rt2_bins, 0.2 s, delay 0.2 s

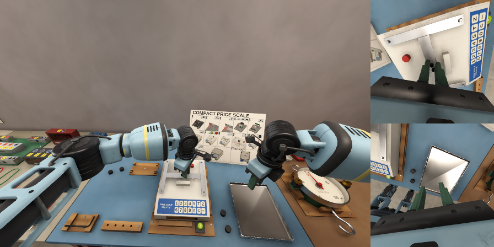R 379 -237 185, 1 0 -100, 51 -86 0, 33. L 465 10 104, -1 0 -100, -88 47 1, 14. Base. Camera 117 3 602, 84 3 -55, 3 -100 0

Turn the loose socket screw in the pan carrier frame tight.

0 128 128 128 128 128 128 179 130 128 128 128 128 216 223 128 128 128
